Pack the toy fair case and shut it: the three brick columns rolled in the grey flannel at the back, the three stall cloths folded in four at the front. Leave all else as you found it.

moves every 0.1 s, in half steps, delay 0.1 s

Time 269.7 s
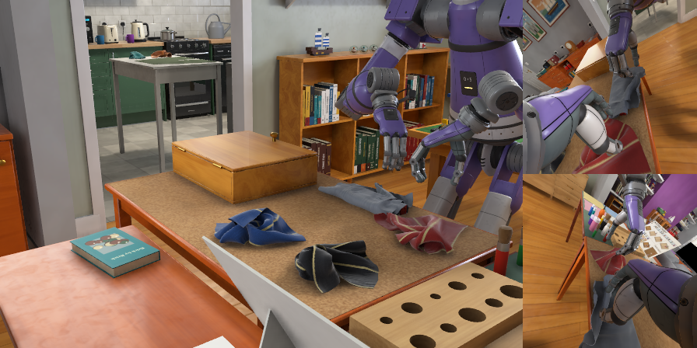C517 R583592563499600499509499400032t515523624i521570625m504570625r488570622e572568657 L600587519500600499587500450052t515487625i521420626m504420626r488419622e691545516

R502502443504468498500 L553490454
R505506438501468498500 L553496456500496500500
R506506437500468500500 L552498455501494498500
R506506437500466500500 L552498455501494498500
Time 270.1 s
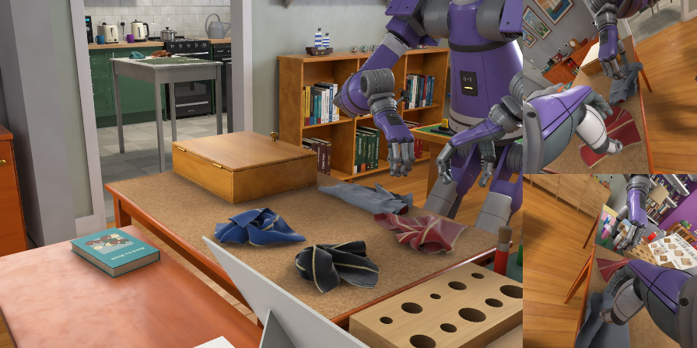C517 R583593551500600501532501405032t515523624i521570625m504570625r488570622e569564644 L610586510500600499588500453052t515487625i521420626m504420626r488419622e701537515

R505506436498466499500 L552496455500496500500
R505506438498468499500 L551498457500496500500
R506506448500474500500 L543498464500496500500
R504504462499482502500 L529500474
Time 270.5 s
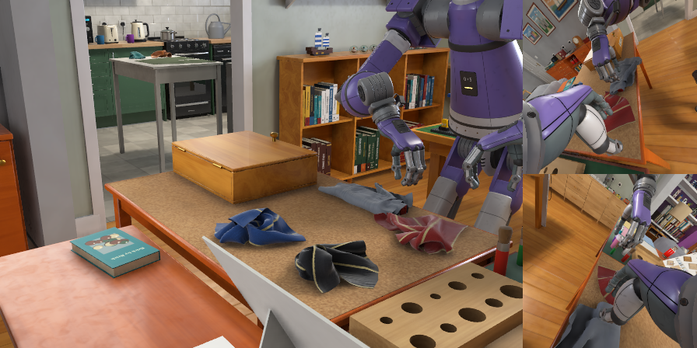C517 R585594538500600501552500415032t515523624i521570625m504570625r488570622e570558629 L620585501499600499590500456052t515487625i521420626m504420626r488419622e708529515

R501502481499490502500 L515500488500498500500
hold
hold
L500500500
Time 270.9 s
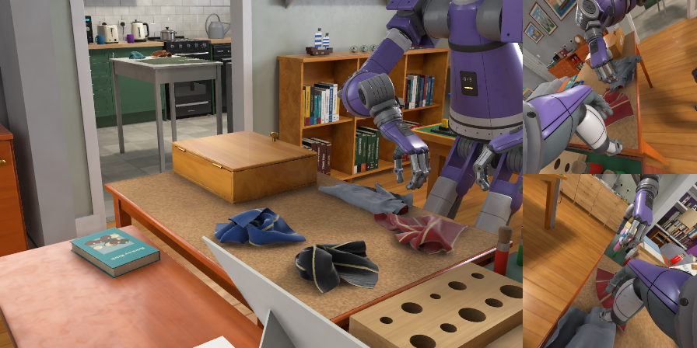C517 R585594536500600500556500417032t515523624i521570625m504570625r488570622e570557627 L622585500499600499590500457052t515487625i521420626m504420626r488419622e710528515

hold
hold
Rt508481501i501495501m500508501r500509501
Rt508484502m500511502r501511501
Rt507479500m501511502r501511501
